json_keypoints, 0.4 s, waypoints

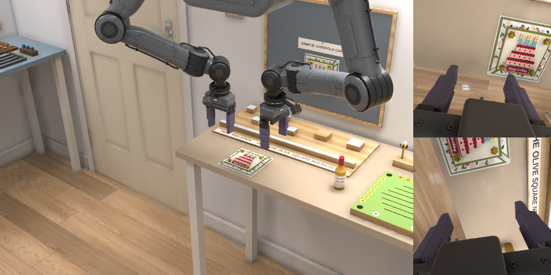R 113 -50 132, 0 0 -100, 100 0 0, 94. L 99 156 119, 0 0 -100, 0 -100 0, 70. Base. Camera -1145 -850 963, 66 57 -48, 64 -77 -4
{"right": {"points": [113.0, -49.7, 252.3, 56.2, -49.6, 132.3, 170.2, -49.8, 132.4]}, "left": {"points": [99.1, 156.1, 239.1, 99.1, 111.0, 119.1, 99.0, 201.4, 119.2]}, "base": [0.0, 0.0, 0.000]}

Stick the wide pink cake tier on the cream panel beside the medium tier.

{"right": {"points": [113.0, -49.9, 252.3, 56.2, -49.9, 132.2, 170.2, -50.2, 132.4]}, "left": {"points": [95.7, 179.2, 252.8, 95.8, 134.2, 132.7, 95.7, 224.6, 132.8]}}
